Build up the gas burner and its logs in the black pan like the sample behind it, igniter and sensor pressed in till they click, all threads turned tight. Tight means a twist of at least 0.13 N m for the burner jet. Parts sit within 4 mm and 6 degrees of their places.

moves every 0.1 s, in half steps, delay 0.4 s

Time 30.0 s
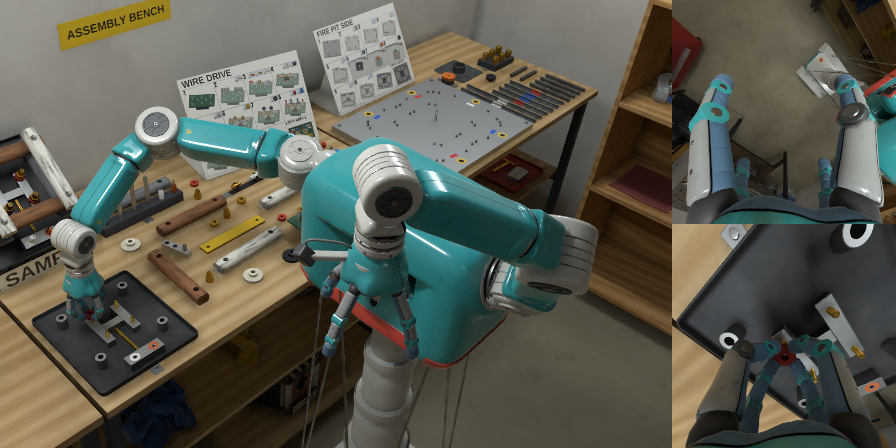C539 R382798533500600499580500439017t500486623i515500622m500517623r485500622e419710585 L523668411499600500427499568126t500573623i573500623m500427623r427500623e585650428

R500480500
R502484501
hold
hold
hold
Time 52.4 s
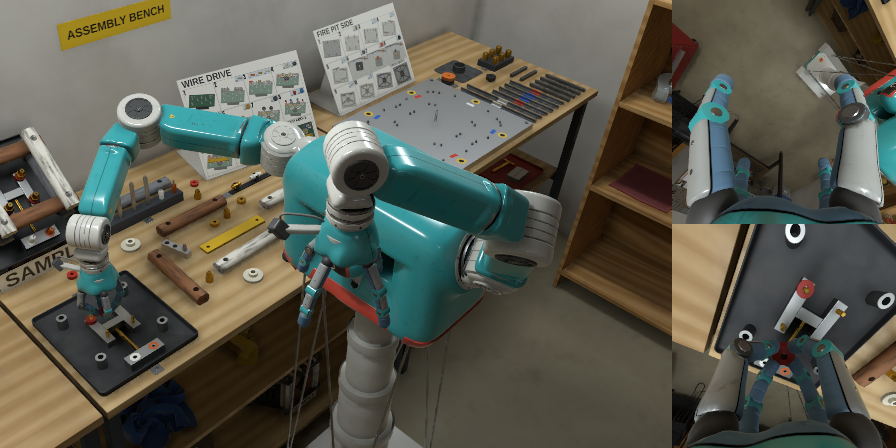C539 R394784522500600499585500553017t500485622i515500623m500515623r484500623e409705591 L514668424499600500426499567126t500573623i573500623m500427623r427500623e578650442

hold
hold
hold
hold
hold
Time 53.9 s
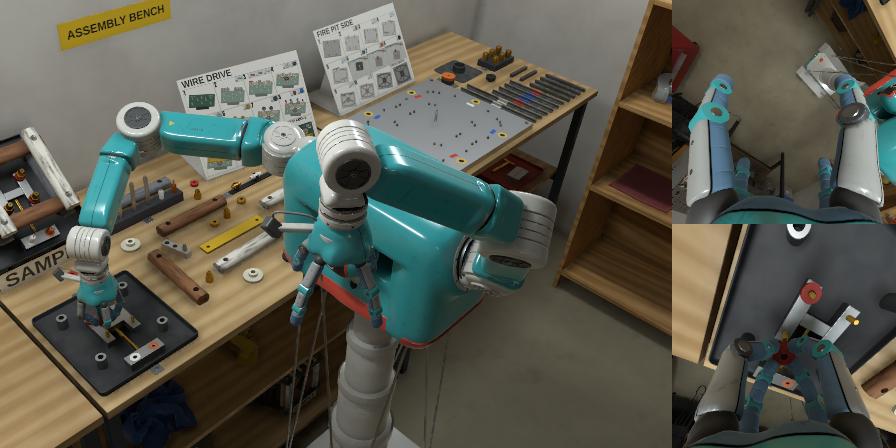C539 R394792522500600499586500551017t500485622i515500623m500515623r484500623e408709588 L513668424499600500427499568126t500573623i573500623m500427623r427500623e575650440

R503508503i476499485r525499484
R502520505i476499485r525499484
R503522503i476499485r525499484
R504518502i476499485r525499484
R502514501i476499485r525499484
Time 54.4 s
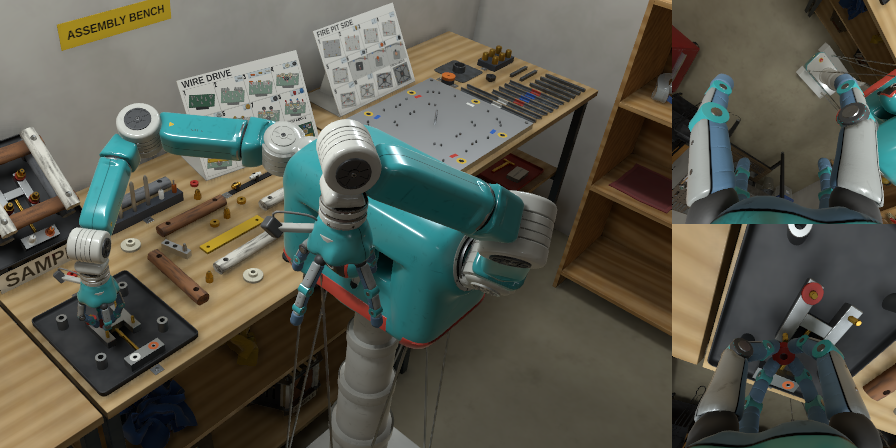C539 R394792522500600499586500551017t500485622i515500623m500515623r484500623e408710588 L513668424499600500427499568126t500573623i573500623m500427623r427500623e575650440

R500510500i476499485r525499484
R501504503i476498485r525499484
R501500503i476498485r525499484
Ri476498485r525498484
Ri476498485r525498484
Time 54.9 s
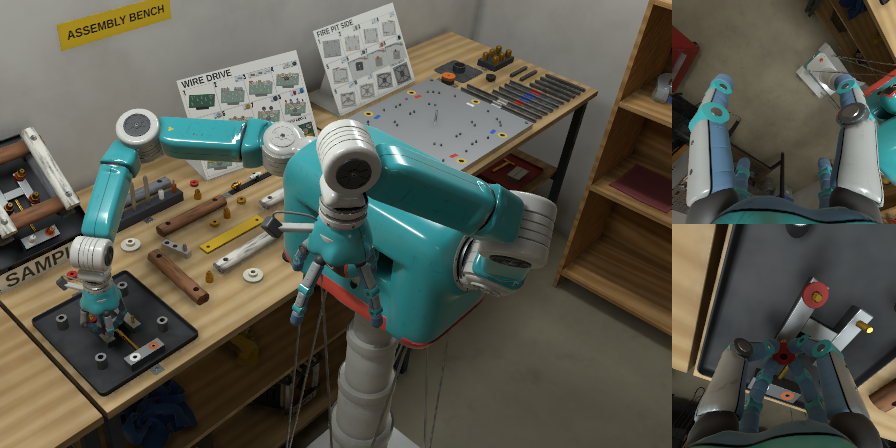C539 R394798522500600499586500551017t500485622i515500623m500515623r484500623e408713587 L513668424499600500427499568126t500573623i573500623m500427623r427500623e575650440

R502498501i476498485r525498484
R502508501i476498485r525498484
R502516501i476498485r525498484
R501516503i476498485r525498484
R500510500i476498485r525498484
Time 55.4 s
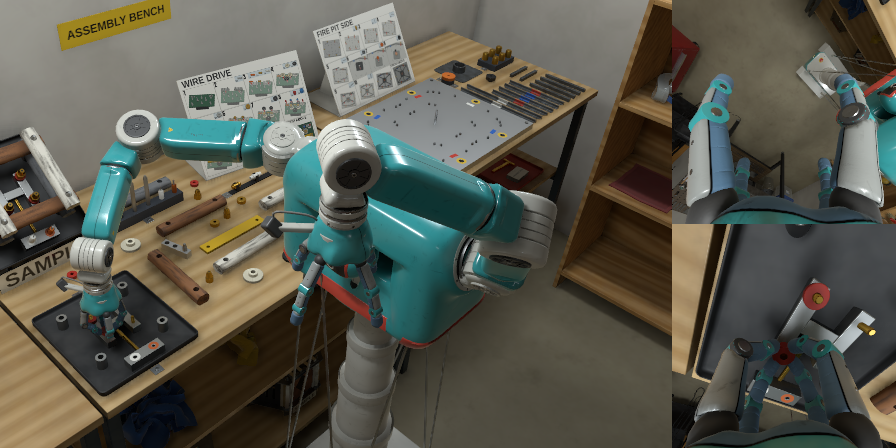C539 R394799522500600499586500551017t500485622i515500623m500515623r484500623e408713587 L513668424499600500427499568126t500573623i573500623m500427623r427500623e575650440

Ri476498485r525498484
R502498501i476498485r525498484
Rt500517491i476498485r525498484
Ri476498485r525498484
Rt500513494i481499490m500481490r520499489
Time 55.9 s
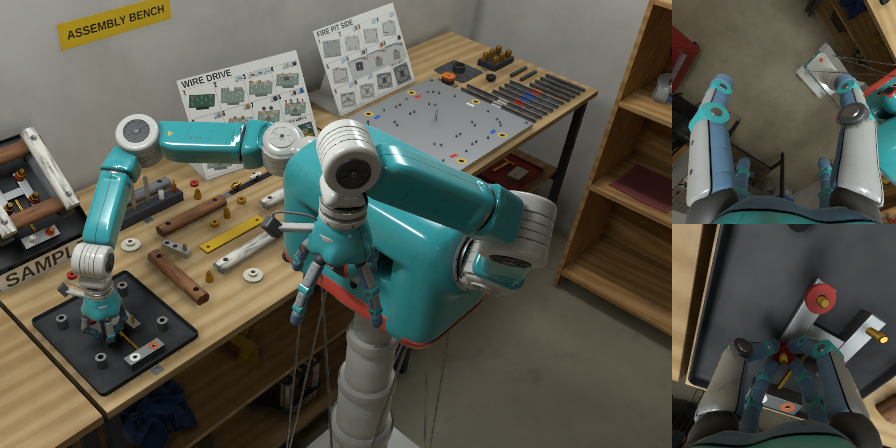C539 R394803522500600499586500551017t500485622i515500623m500515623r484500623e408715586 L513668424499600500427499568126t500573623i573500623m500427623r427500623e575650440

Rt500504498i493499497m500493497r507499497
Rt500499500i501500500m500501500r499500500
Rt500498500i502500500m500502500r498500500
Rt500497500i503500500m500503500r497500500
Rt500496500i504500500m500504500r496500500
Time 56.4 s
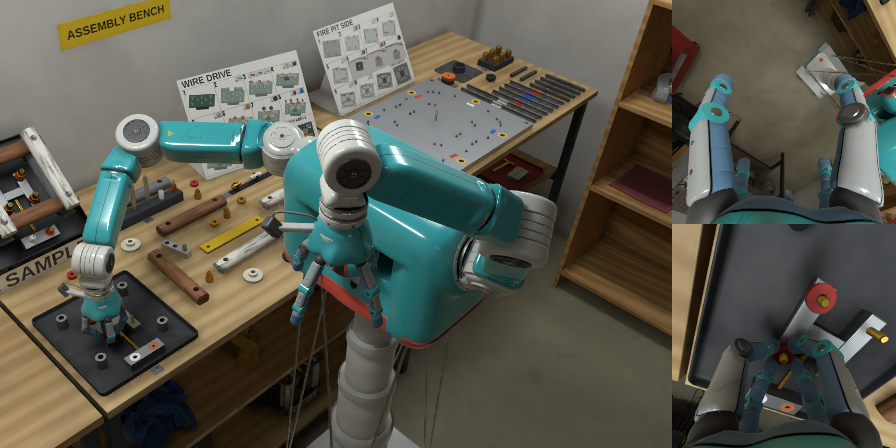C539 R394803522500600499586500551018t500485623i515500623m500515623r484500623e408715586 L513668424499600500427499568126t500573623i573500623m500427623r427500623e575650440

Rt500491500i509500500m500509500r492500500
Rt500493500
hold
Rm500502500
R502496501
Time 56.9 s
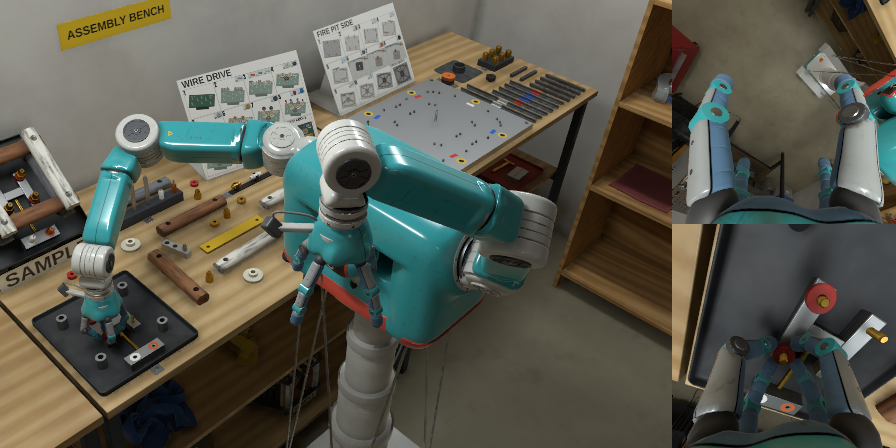C539 R394803522500600499586500551027t500480623i519500623m500520623r480500623e408715586 L513668424499600500427499568126t500573623i573500623m500427623r427500623e575650440

R502478501
R498458505500498500500
R484448526502486501500
R469448552502474501500
R451458577503462503500
